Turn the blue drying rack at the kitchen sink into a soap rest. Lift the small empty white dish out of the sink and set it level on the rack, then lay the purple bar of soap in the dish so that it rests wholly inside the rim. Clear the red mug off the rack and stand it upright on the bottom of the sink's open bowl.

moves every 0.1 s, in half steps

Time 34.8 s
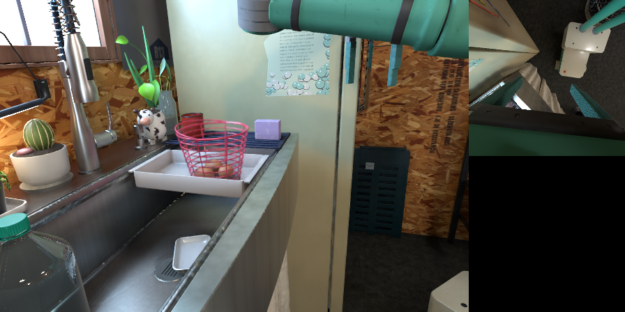C518 R596523465500600500547500412128e517474414

R500500500500500500496
R496500497
R490498494e494484481
R479496487e489468460
R467496477e484474447
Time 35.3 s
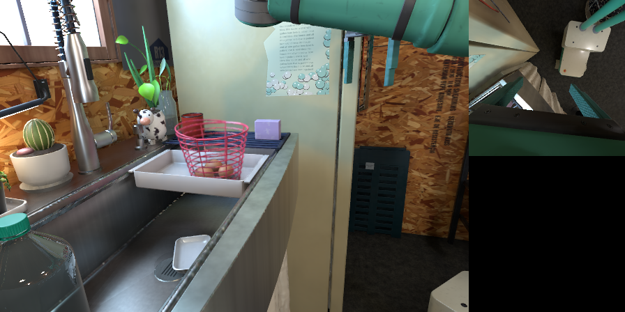C518 R593523463500600500547500412124e516470410

R450496468498496501500
R434494459498492501500e477476414
R423492452497486502500e479464393
R413492443493478504500
R408494442493472504500
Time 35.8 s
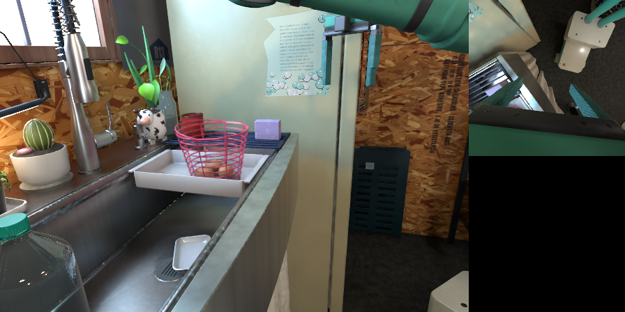C518 R573521451498600496558498419124e510465385

R406494443493470504500
R406498443495470503500
R409500443495470503500e505482390
R408502442497470504500e515470387
R409504443499470503500e516488393
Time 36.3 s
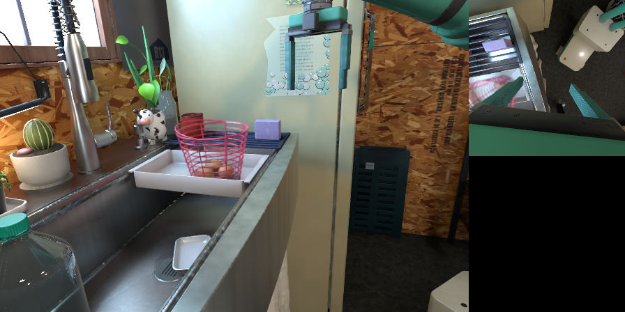C518 R548521435498600492579497439124e510462355

R409508443501472502500
R409510443503472501500
R411514444505472502500
R410520445505474502500
R412524446507476501500e535502414
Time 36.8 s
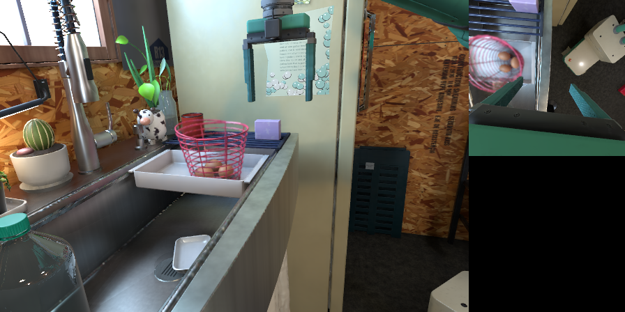C518 R523525420501600496592498461124e514469329

R412528449509476500500e537500418
R414532449510474501500
R414540452512474500500
R416544453514476501500
R418550456516478500500
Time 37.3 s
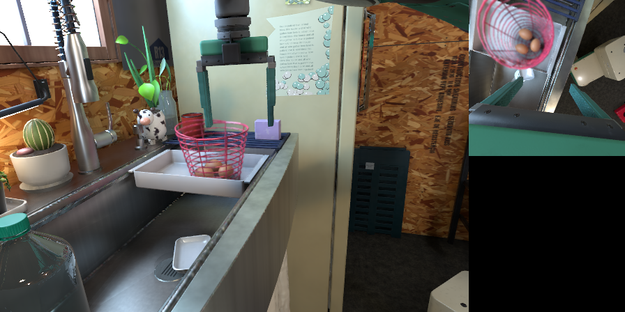C518 R499536406501600508599500484124e523476309

R421558462518478499500
R424564467519478501500
R429570471520478503500
R434578477522478502500
R440584483521480500500
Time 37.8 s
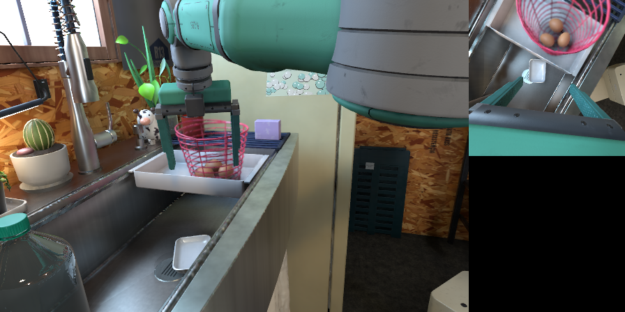C518 R480555398498596526600500504124e530496297

R445588492516484500500
R453594501512490500500
R459598509508494502500e502574512
R469600518
R476602527
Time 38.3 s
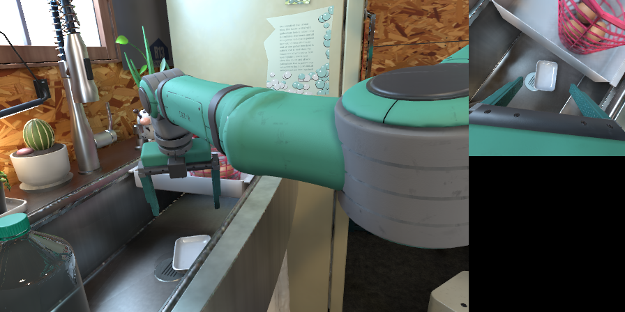C518 R469581399496594534599500511124e532516298

R482598533
R490592535
R495580532
R501564531
R503546521
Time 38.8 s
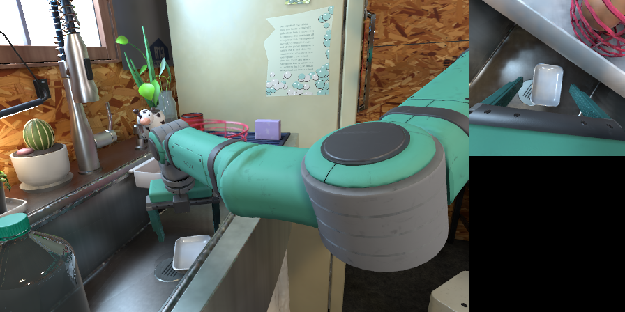C518 R467603409496594534599500511124e529528307

R500530509
R497516499
hold
hold
hold
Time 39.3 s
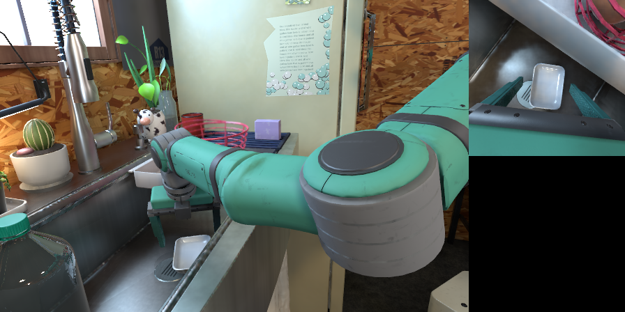C518 R467606409496594534599500511124e529530308

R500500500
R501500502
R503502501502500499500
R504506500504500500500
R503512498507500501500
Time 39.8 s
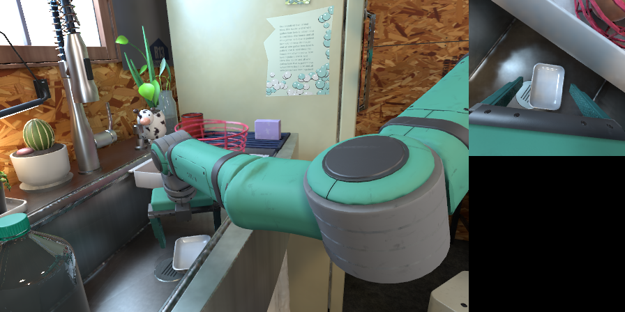C518 R467607409496593536599500512124e530531308

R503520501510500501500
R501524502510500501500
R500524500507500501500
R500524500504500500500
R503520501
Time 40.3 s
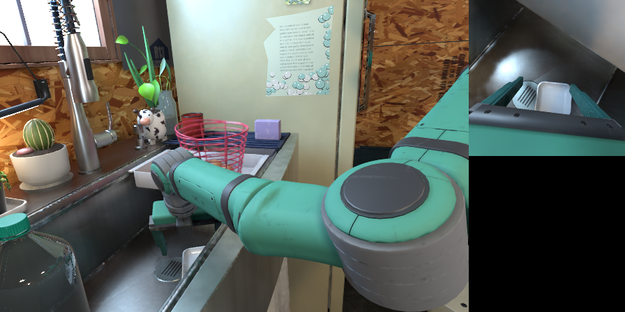C518 R467612409496590543599499512124e534537306

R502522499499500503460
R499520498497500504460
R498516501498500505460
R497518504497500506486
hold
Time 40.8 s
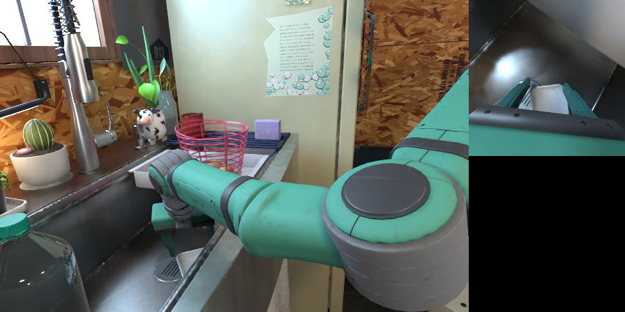C518 R468613408498590543599497512087e534537306

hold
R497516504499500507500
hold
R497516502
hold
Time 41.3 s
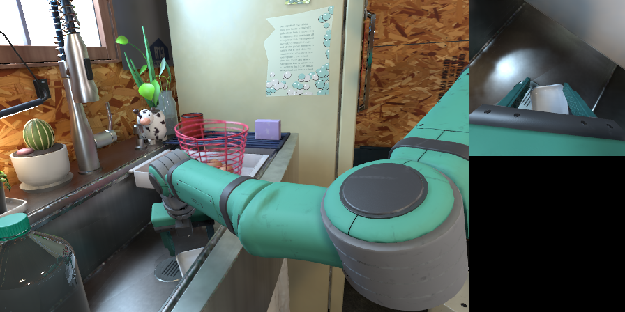C518 R468613409498590543599497512087e534537307

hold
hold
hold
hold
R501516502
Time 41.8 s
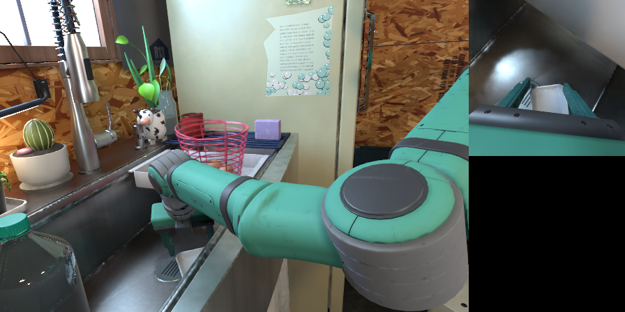C518 R468613409497590543599497512087e534538307

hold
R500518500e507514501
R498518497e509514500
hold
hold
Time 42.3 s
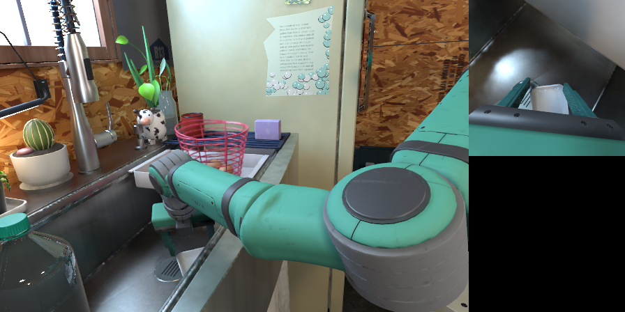C518 R468613409498590543599497512087e534538307

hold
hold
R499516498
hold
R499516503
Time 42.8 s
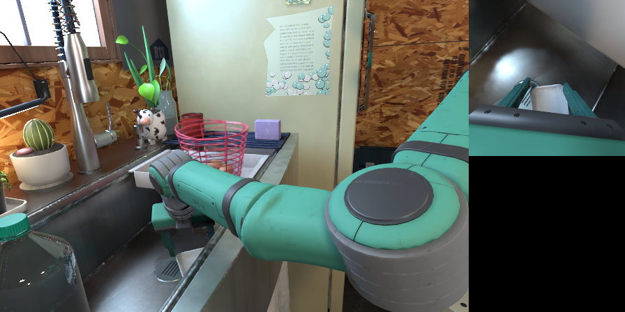C518 R468613408497590543599497512087e535538306

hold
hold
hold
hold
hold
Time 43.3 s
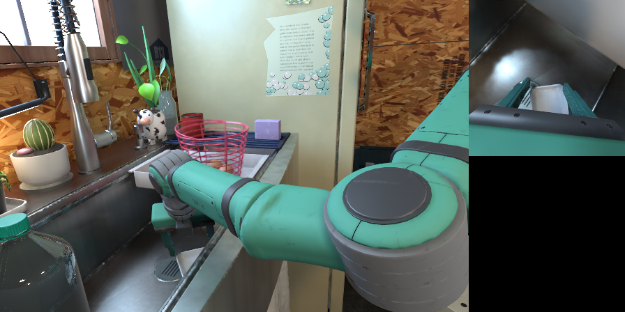C518 R468613409497590543599497512087e534538307

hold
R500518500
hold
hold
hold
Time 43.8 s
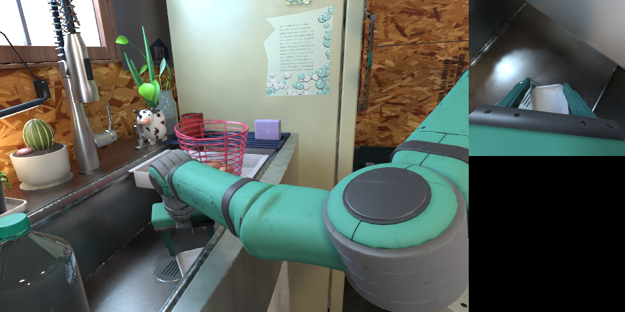C518 R468613409497590543599497512087e534538307

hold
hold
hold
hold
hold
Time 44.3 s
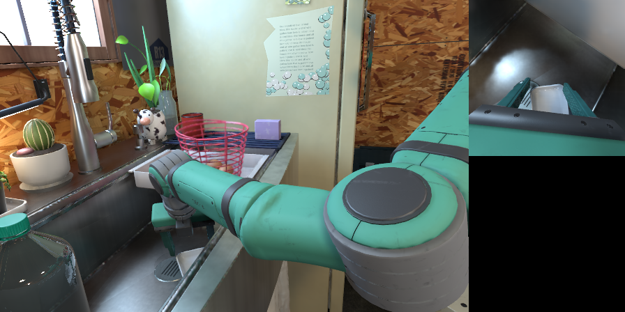C518 R468613409497590543599497512087e534538307

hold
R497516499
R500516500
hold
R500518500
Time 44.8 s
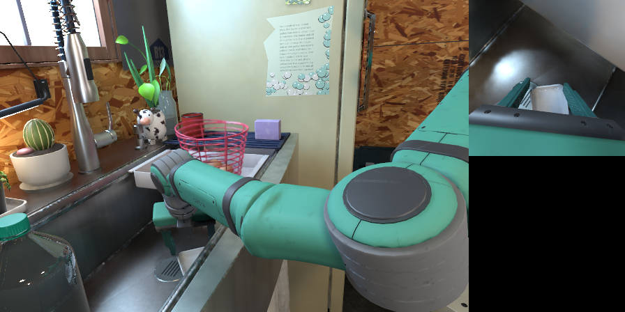C518 R468613409497590543599497512087e534538307

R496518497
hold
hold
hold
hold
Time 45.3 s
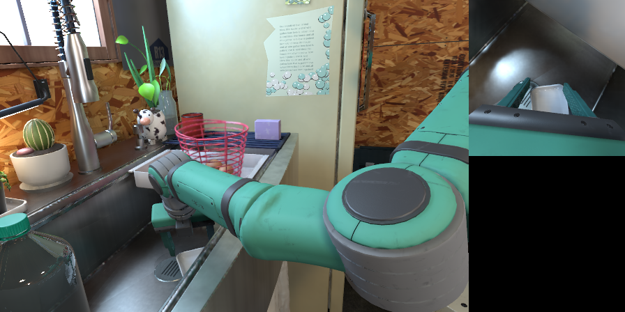C518 R468613409498590543599496512087e534538307

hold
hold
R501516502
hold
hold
